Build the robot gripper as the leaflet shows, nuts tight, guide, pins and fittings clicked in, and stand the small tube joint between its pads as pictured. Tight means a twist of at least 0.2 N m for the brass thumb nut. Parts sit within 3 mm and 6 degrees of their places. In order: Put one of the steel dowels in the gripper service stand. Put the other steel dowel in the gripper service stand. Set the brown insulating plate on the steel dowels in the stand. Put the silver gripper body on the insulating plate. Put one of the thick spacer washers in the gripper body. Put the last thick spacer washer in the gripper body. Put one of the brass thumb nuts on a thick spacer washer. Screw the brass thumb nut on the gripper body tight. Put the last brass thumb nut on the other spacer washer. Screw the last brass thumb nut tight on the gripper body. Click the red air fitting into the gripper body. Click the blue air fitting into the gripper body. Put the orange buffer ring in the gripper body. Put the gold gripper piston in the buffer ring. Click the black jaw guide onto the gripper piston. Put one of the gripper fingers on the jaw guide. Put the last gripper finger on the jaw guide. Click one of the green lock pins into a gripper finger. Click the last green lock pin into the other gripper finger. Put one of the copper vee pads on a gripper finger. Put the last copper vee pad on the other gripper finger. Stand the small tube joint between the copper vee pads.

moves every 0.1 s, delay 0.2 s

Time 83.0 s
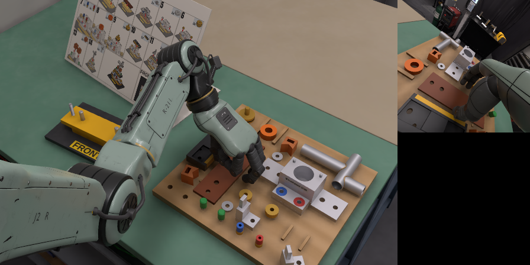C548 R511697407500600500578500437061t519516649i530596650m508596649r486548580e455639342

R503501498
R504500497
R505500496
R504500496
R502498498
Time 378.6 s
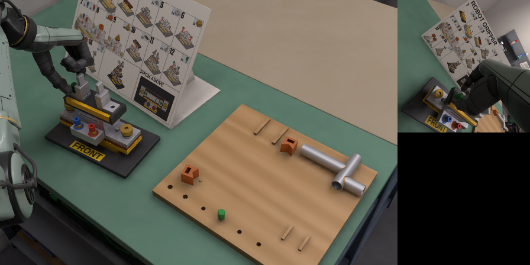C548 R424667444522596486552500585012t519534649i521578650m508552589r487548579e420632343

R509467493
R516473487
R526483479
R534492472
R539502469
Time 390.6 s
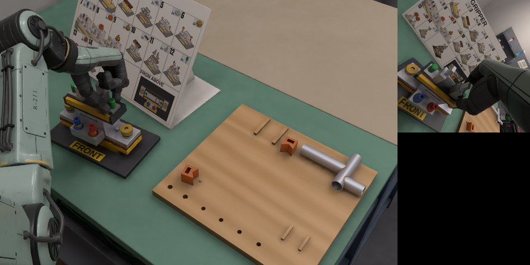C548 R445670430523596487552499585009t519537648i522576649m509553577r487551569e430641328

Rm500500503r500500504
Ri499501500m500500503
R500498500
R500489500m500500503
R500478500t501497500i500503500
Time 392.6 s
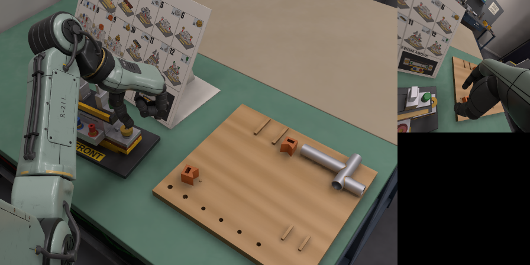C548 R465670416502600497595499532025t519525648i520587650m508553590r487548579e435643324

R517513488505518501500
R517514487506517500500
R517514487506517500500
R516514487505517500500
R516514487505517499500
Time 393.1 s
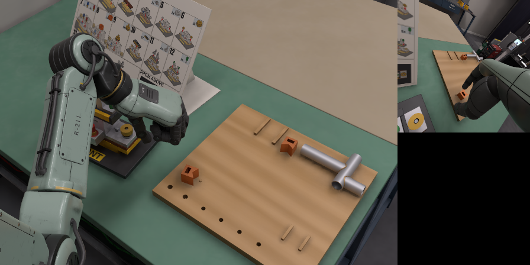C548 R474678409500600507600500499025t519525648i520587650m508553590r487548579e437644319

R516515488505517498500
R516516488505517498500
R514516489505516499500
R512516490504514499500
R507510494502508499500
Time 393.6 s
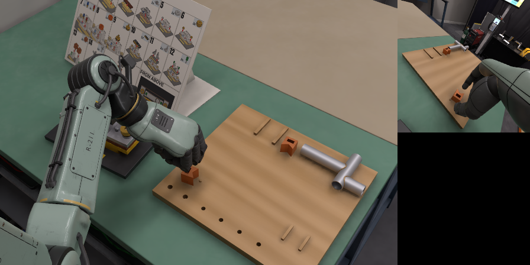C548 R483686403506598517594500467025t519525648i520587650m508553590r487548579e439645316

hold
hold
hold
R500506504
R501512507500500499500
R501515505
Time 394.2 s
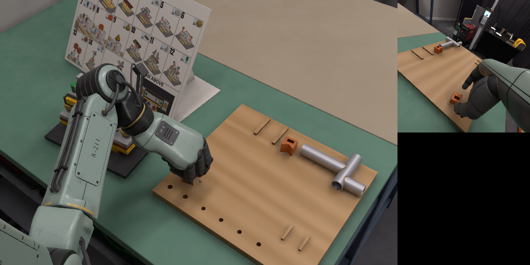C548 R485690401509598519591500458025t519525648i520587650m508553590r487548579e439646315

R500514502
R500508500
hold
hold
Rt500502500
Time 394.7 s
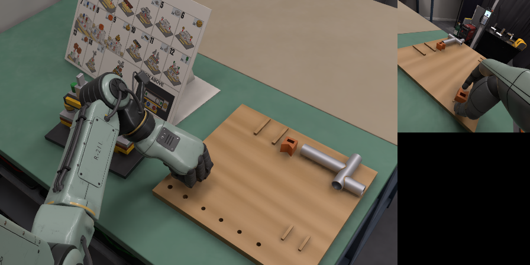C548 R486696403510598519591499458025t519525648i520587650m508553590r487548579e439645316

Rt500505500i500496500
hold
Rt500504500
Rt500503500i500497500
Rt500503500i500497500
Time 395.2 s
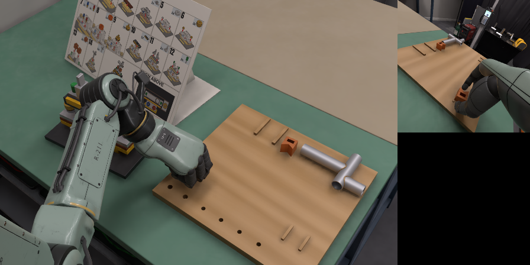C548 R486696403510598519591499458019t519530648i520584650m508553590r487548579e439645316

Rt500503500i500496500
Rt500503500i500496500
Rt500503500i500496500
Rt500503500i500496500
Rt500503500i500496500
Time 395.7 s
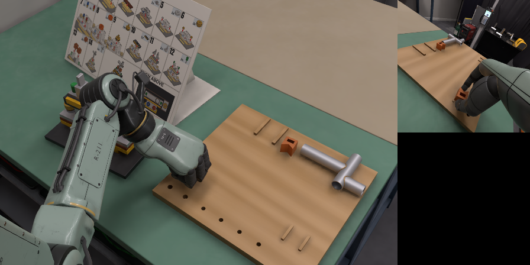C548 R486696403510598519591499458012t519534648i520579650m508553590r487548579e439645316

Rt500503500i500499500
Rt500504500i500501500
Rt500502499i500496499m500500499
Rt500504499i501493499m500500496r500501497
Rt500503499r500500496
Rt500504499m500500496
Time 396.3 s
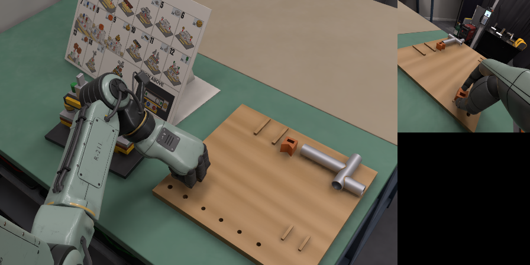C548 R486696403510598519591499458008t520538649i521577650m508553590r487548579e439645316

Rt501505499i501494498m500500496r500500497
Rm500500496r500500497
Ri501494498m500500496r500500497
Rt501506499m500500496r500501497
Ri501493498m500500496r500501497
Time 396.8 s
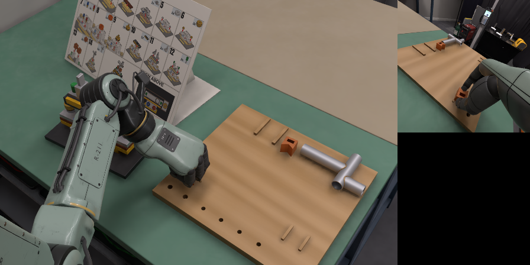C548 R486696403510598519590499457007t520538648i521575650m508553583r487549574e439645316

R499498500r500501497
R499495500m500501497r500501498
R500492500t501507498r500501498
R500489501500498500500t500505498i500495499r500501499
R497486502500493500500m500500501r500501500
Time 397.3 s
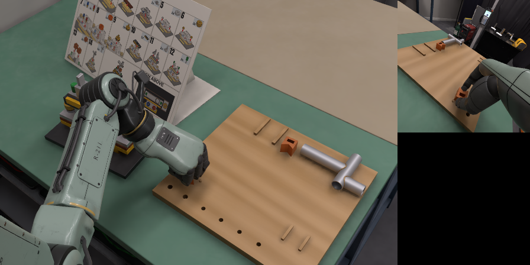C548 R486695403510598519590499457007t520538649i521575650m508553577r487550569e439645316

R494484504500488500500i501495499r500500501
R492485505500484500500t501506499i501493499
R491486506500482500500t501507499i501492498
R491487506500482500500t501509498i501491497m500500499r500501499
R491487506500482500500t502510497i502490497
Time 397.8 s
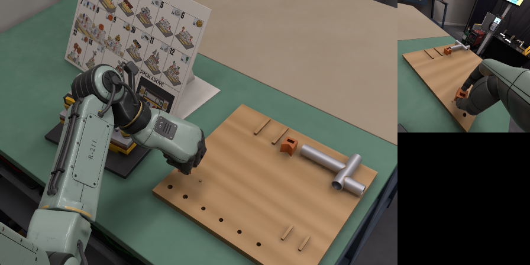C548 R483688405506598520596499473008t519538648i521575650m509554577r487551569e439646313

R491488506501482500500t502512497i502489497
R491488506501482500500r500500499
R491488506501482500500
R491488507500482500500
R491489506500482500500
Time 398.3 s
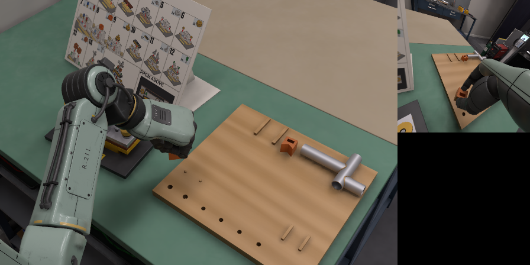C548 R479682408500598521600499504007t520538648i521574650m509554576r487552568e438648307

R491488506501482500500
R492488506501483500500
R492488506500483500500
R491489507500482500500
R491489507500482501500
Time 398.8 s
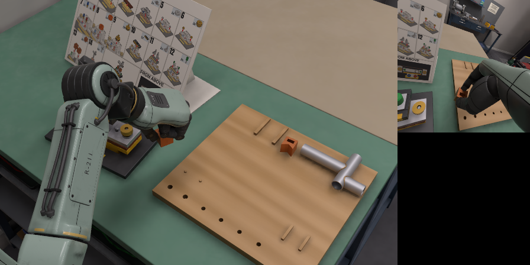C548 R473675412493598519591499541007t520539648i521575650m509554576r487552567e438648304

R491488507500482501500
R490488507501482500500
R491488506501482500500
R491489506500482501500
R491489507500482501500
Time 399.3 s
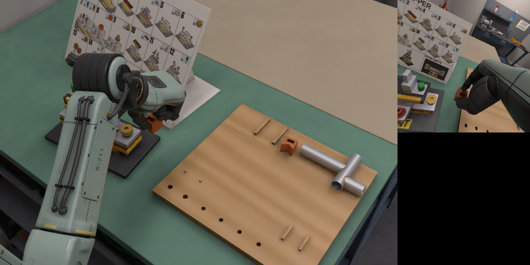C548 R467669416487598516572499570007t520539648i521575650m509554576r487552567e439648305

R491489507500482500500
R491488507500482500500
R491488506500482501500
R491488506500482501500
R491489507500482500500
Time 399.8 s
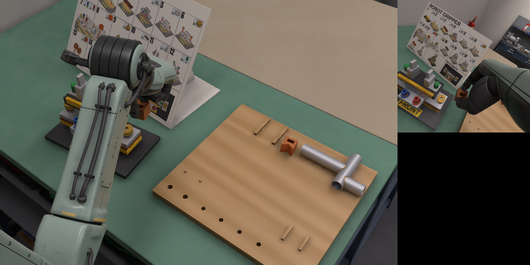C548 R462663419482598510543499590007t520539648i521575650m509554576r487552567e442647310

R491488507501483500500
R490488507500483501500
R490488507500482501500
R491488507500482500500
R491489506500482500500
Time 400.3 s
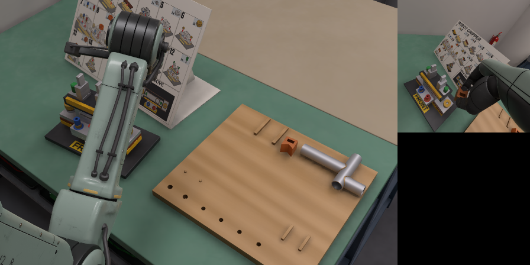C548 R457657423480598503511499599007t520539648i521575650m509554576r487552567e446644319

R490489506500482501500t503511497
R491489507500482501500
R491488507500482500500
R490489507500482500500
R490491507500482501500
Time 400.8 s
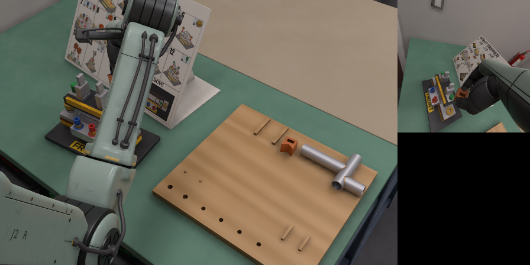C548 R451651426480598496476499597007t520538648i521575650m509554576r487552567e451639330

R490493507500483501500
R490494507500483500500
R490497506500482500500
R490499506500482500500
R490502507500482500500
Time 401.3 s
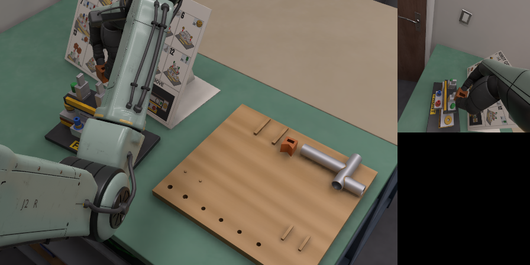C548 R446646430482598490445499583007t521538648i521574650m509554576r487552567e453632341

R491505507500483500500
R492510506500485501500
R493513504500488500500
R496508502500493500500
hold
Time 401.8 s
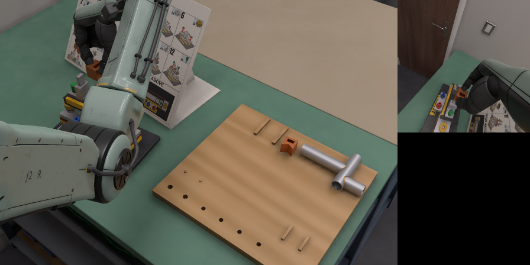C548 R441649433486598484420499561007t521538648i521574650m509554576r487552567e454625351

hold
hold
R501502499501501500500
R501504498502502500500
R501504498
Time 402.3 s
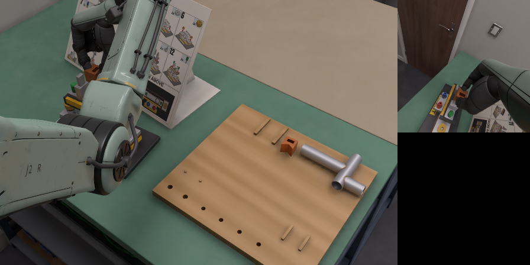C548 R440651434487598483417499555007t521538648i521574650m509554576r487552567e454624352

R501503499
R500503500
R500503500
R500502500
hold
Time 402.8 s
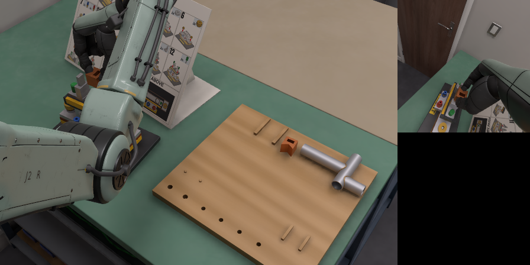C548 R441653433487598485418498557007t521538648i521574650m509554576r487552567e454626350

hold
R500509500
R500517500
R500514500
R500506500t501509498i501491498
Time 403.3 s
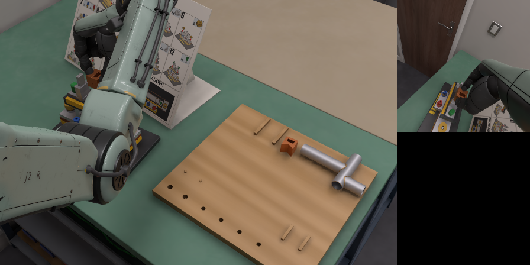C548 R441656433487598485418498557007t521538648i521574650m509554576r487552567e453626350

Rt500503499i500497499
Rt500499500i500501500
hold
Rt500499500i500501500
Rt500499500
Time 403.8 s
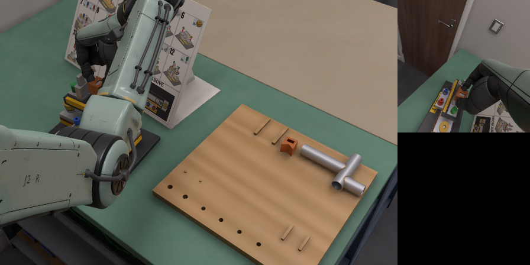C548 R441659433487598485418498557008t520537648i521576650m509554576r487552567e453627349

Rt500497500i500503500
Rt500494500i499506500m500500502r500499503
Rm500499508r500499506
Rt499496500i499503500m500498509r500499506
Rm499499509r500499507
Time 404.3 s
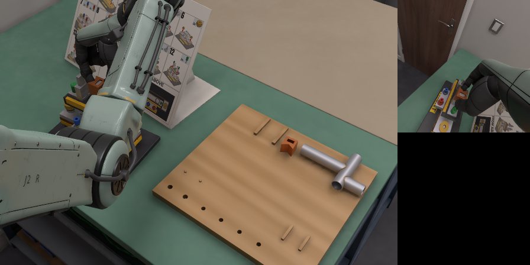C548 R441659433487598485418498557016t520532649i521581650m509554578r487551569e453627349

Rr500499506
Rr500498505
Rm500501502
hold
hold
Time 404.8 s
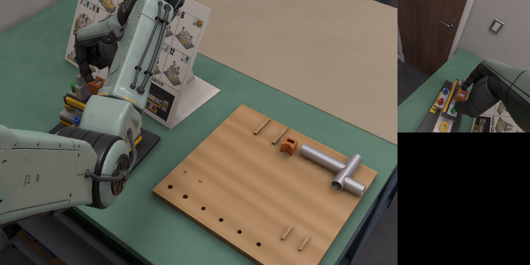C548 R441659433487598485418498557018t520530649i520583650m508552588r487548579e453627349

R500489500t500497500i500503500
R501478500t500496500i500504500
R507476499501503500500
R515479497501506499500t500498500
R525488496502511498500i499500500
R533498496502514498500
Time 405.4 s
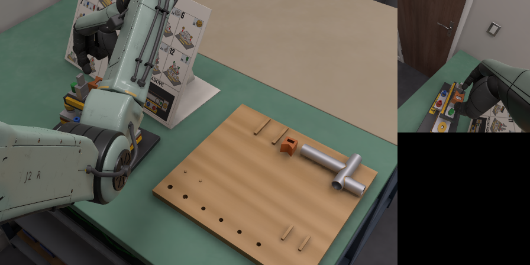C548 R442652433487598486419498558024t519526649i520586650m508553589r487548580e454626350

R538507496502516497500
R540512496503517496500
R539516495503517496500
R539517495502517496500
R539517496502517496500
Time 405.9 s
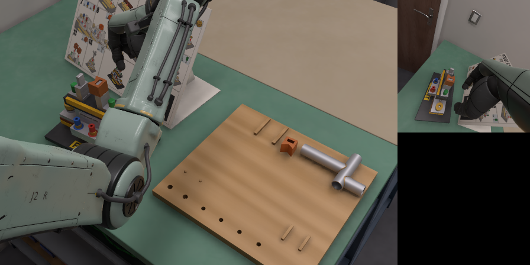C548 R460652431489599494437498578025t519526649i520586650m508553589r487548580e459630342

R539517496502517495500
R539516496502517495500
R539516496502517495500
R539517496501517494500
R539517496501517494500
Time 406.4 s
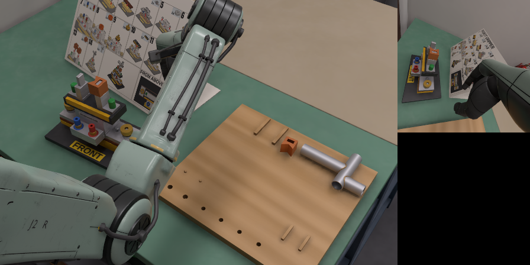C548 R482661429495600500465499594025t519526649i520586650m508553589r487548580e461635332

R539516497501517495500
R539517497500517495500
R539517497500517494500
R539517497500517494500
R539516497499517494500
